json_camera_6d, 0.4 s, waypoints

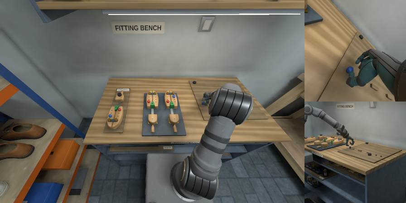R 381 3 771, -1 65 76, 15 -75 64, 18, tips 14 18 91, 14 61 91, 5 36 62. Base. Head 0 49. Camera 623, 0 -65 -76
{"arm": {"position": [0.381, 0.003, 0.771], "rotation": [-0.988, -0.121, 0.096, 0.154, -0.751, 0.642], "gripper": 0.018, "thumb": [0.014, 0.018, 0.091], "index": [0.014, 0.061, 0.091], "middle": [0.005, 0.036, 0.062]}, "base": [0.000, 0.000, 0.000], "head": [0.001, 0.862]}

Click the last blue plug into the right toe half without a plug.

{"arm": {"position": [0.381, 0.013, 0.785], "rotation": [-0.988, -0.120, 0.096, 0.154, -0.752, 0.641], "gripper": 0.018, "thumb": [0.013, 0.018, 0.091], "index": [0.013, 0.061, 0.091], "middle": [0.005, 0.036, 0.063]}, "base": [0.000, 0.000, 0.000], "head": [0.001, 0.862]}
